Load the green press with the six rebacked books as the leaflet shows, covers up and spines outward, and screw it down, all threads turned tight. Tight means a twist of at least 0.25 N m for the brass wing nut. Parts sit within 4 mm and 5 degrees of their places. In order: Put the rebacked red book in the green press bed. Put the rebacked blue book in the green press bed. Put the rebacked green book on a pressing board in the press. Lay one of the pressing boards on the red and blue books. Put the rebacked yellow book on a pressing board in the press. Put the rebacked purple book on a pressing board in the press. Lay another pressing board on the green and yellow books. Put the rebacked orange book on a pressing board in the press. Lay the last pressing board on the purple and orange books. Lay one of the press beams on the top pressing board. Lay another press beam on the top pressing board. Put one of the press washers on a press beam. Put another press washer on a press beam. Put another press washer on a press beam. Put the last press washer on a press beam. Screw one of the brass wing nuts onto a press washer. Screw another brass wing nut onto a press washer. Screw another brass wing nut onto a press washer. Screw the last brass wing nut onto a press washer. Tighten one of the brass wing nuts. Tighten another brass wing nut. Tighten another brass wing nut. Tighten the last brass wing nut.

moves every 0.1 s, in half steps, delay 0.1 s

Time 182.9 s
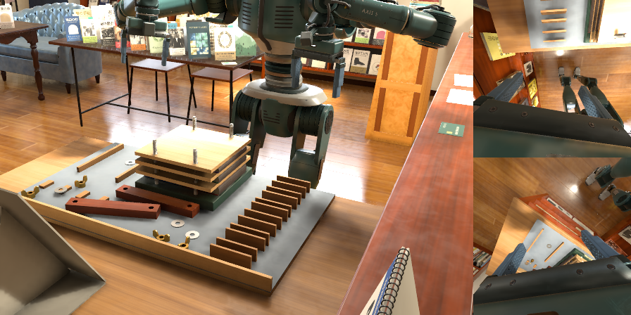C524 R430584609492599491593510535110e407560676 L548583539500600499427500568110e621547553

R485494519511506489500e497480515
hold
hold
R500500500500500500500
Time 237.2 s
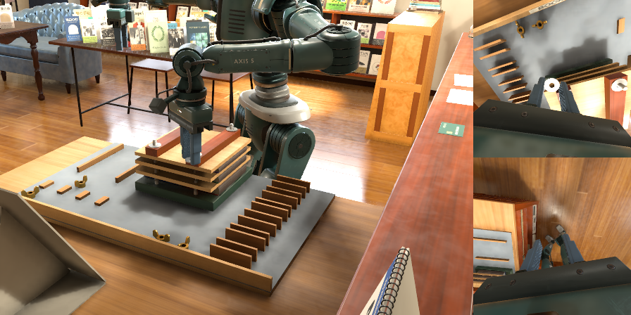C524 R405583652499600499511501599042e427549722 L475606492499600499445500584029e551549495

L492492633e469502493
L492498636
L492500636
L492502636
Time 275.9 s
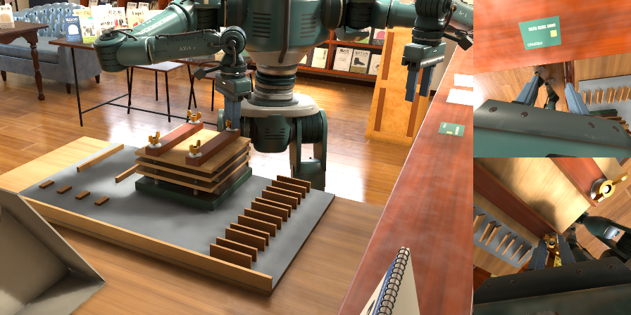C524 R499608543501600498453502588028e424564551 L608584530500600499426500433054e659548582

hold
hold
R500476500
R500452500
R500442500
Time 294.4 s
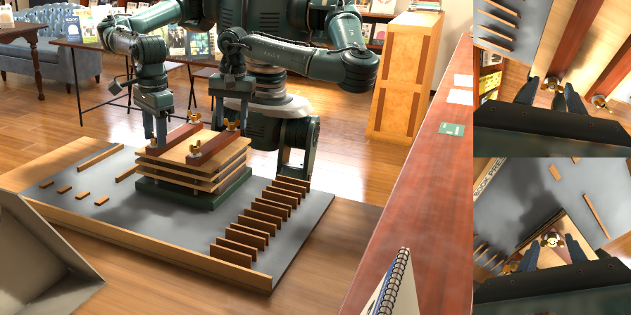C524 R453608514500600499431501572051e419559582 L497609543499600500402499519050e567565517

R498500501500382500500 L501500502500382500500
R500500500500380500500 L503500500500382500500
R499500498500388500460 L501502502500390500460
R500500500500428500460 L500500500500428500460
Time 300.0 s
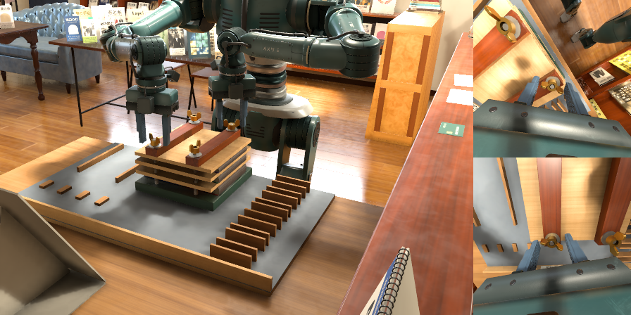C524 R453608514500600499599499485050e420565582 L497609543499600500593501538050e567556515

R500500500500380500500 L499500498500386500500
R500500500500380500500 L500500500500388500500e503506500
R502500499500380500500 L500500497500388500500
R503500500500380500500 L500500497500388500500
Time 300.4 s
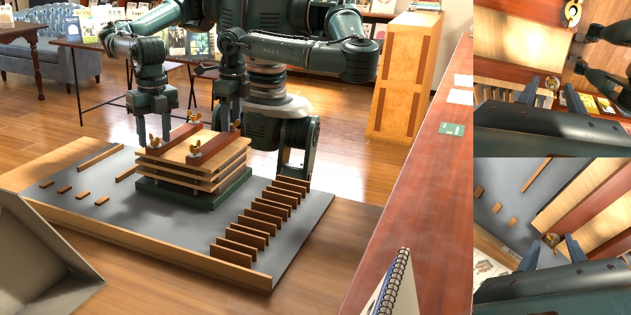C524 R453608514501600499576500566050e420563582 L496609543499600499536501593050e567558515

R501500502500382500500e496484498 L502502499502386499500
R501498502500380500500 L502500499502386499500
R500500500500380500500 L502500499500396500500
R500500503500380500500 L500500500500434500500
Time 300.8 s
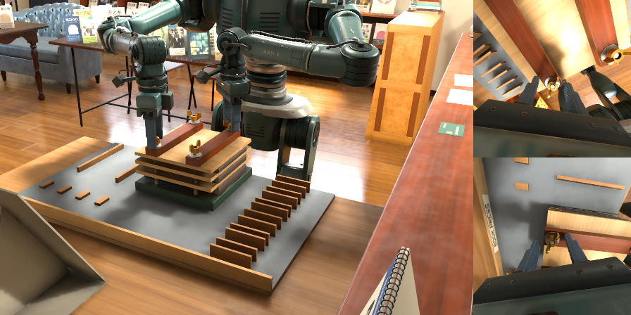C524 R453608514501600499499501600050e419560582 L497609543500600500456500590050e567561516

R498500501500382500500 L500500500500474500500
R498500501500382500500
R500500500500380500500
R500500500500380500500e496486501
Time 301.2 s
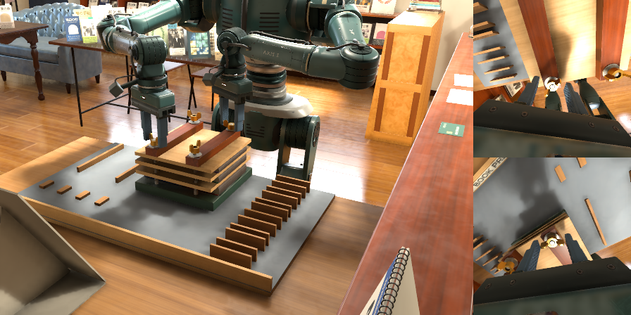C524 R453608514500600499423501564050e418559582 L497609543499600500439500579050e567562516

R498500501500382500500
R498500501500382500500
R500500500500388500460 L500500500500500500460
R500500500500428500460 L500500500500500500460
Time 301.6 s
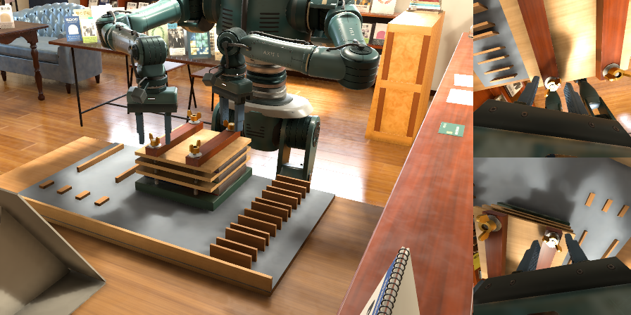C524 R453608514500600499401500484050e418557582 L497609543499600500439500579050e567562516

R500500500500472500460 L500500500500500500460
R500500500500496500463 L500500500500500500460
hold
hold
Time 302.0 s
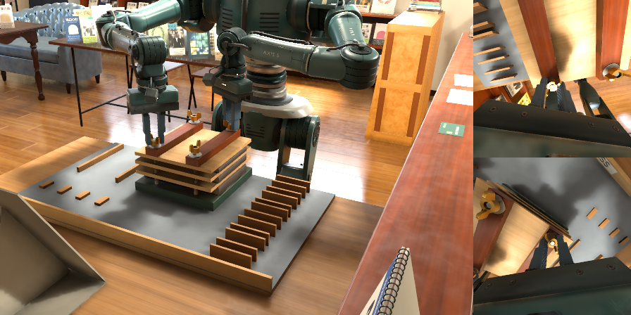C524 R453608514500600499407499463019e418556582 L497609543499600500439500580019e567562516

hold
hold
R503500500500508500500
R503500500500548500500
R503500500500592500500e502502499
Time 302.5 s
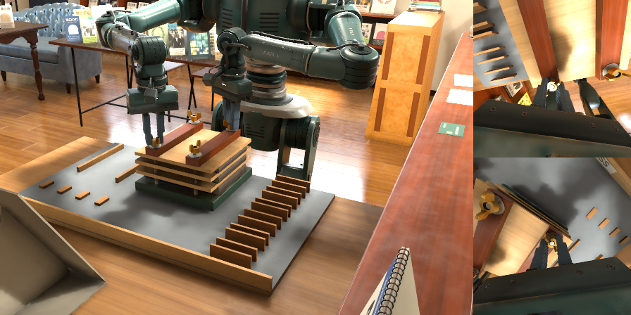C524 R453608514500600499406499465018e418556582 L497609543499600500439500580018e567562516

R503500500500616500500
R503500500500620500500
R503500500500618500500
R504500499500618500500e501504502
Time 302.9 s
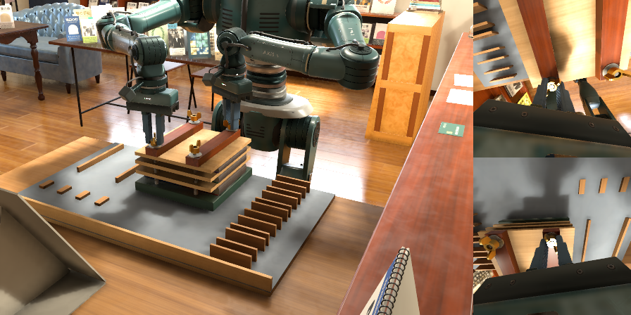C524 R453608514500600499407500538018e418558582 L497609543499600500439500580018e567562516

R502500499500620500500
R502500499500620500500 L502500499500506500500
R502500499500620500500 L500500500500544500500
R502500499500620500500 L500500500500586500500
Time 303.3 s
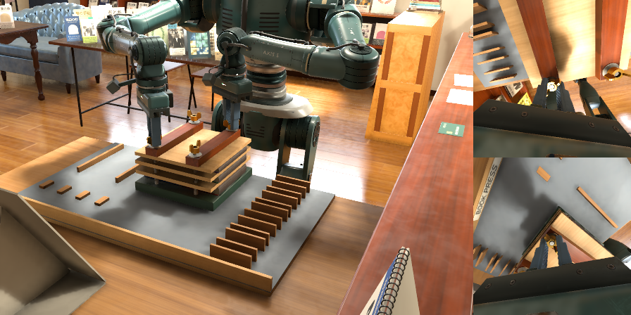C524 R453608514500600499468501595018e419559582 L497609543499600500441500580018e567562516

R502500499500620500500e503506500 L500500500500610500500e498480494
R500500497500620500500 L500500500498614501500
R500500497500620500500 L500500500498614501500
R499500498500620500500 L500500500498612501500
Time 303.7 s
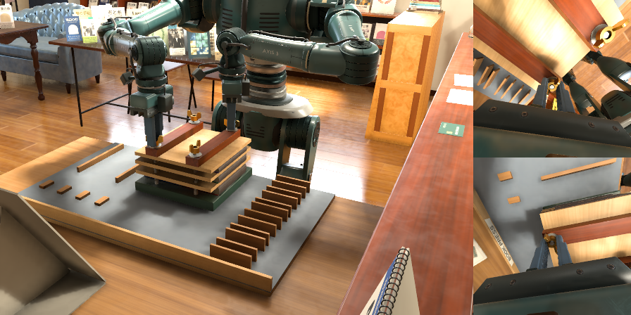C524 R453608514501600499552500586018e419561582 L496609543499600500507500600018e567559515

R500500500500620500500 L500500500500612500500
R500500500500620500500e503508500 L500500500500614500500
R500500500500620500500 L500500500498614501500
R500500500500620500500 L500500500498614501500
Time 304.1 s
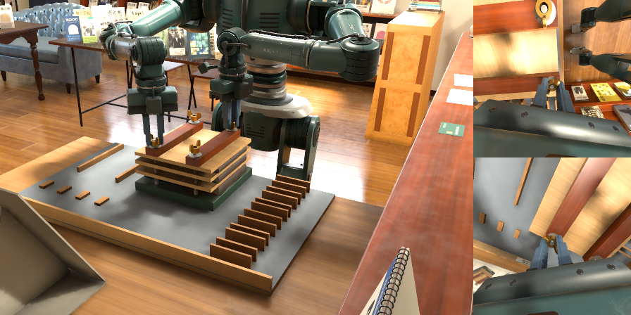C524 R453608514501600499599500516018e420564582 L497609543499600500577500563018e567557515

R500500500500618500500 L500500500498612501500e500484497
R500500500500618500500 L500500500498612501500
R500500500500620500500e506512501 L500500500498614501500
R501500502500620500500 L500500500498614501500
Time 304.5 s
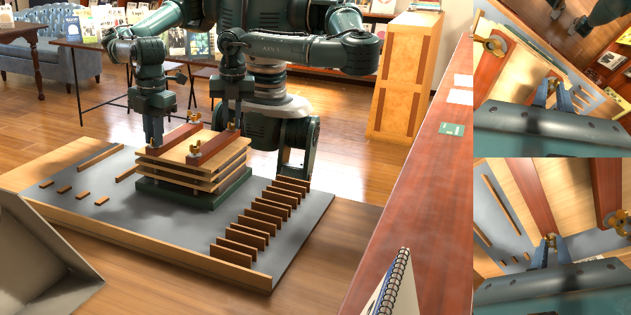C524 R453608514500600499577499436018e421567582 L497609543499600500599501487018e567554514

R501500502500620500500 L500500500498614501500
R501500502500620500500 L500500500500614500500
R501500502500620500500e508516501 L500500500500614500500
R501500502500618500500 L500500500500612500500
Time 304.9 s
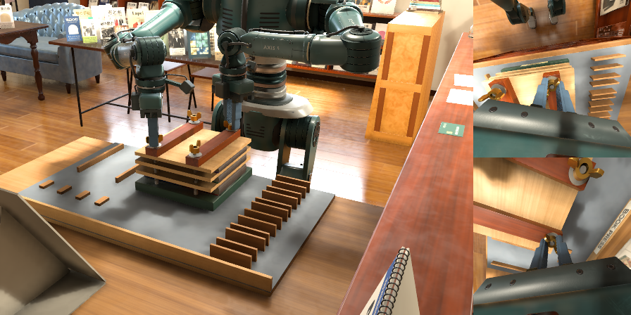C524 R452608514500600499500499400018e423571582 L497609543499600499558500419018e567552514

R501500502500618500500 L500500500501612502500
R501500502500612500500 L500500500501606502500e500490500
R501500502500572500500 L500500500500568500500
R501500502500528500500 L501500502500526500500
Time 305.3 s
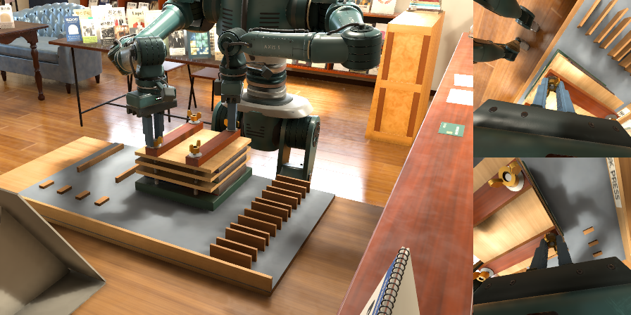C524 R453608514500600499426499433018e425575583 L497609543499600500482500402018e567551514

hold
hold
R501500502500492500532 L501500502500452500532
R501500502500482500500 L500500503500404500500
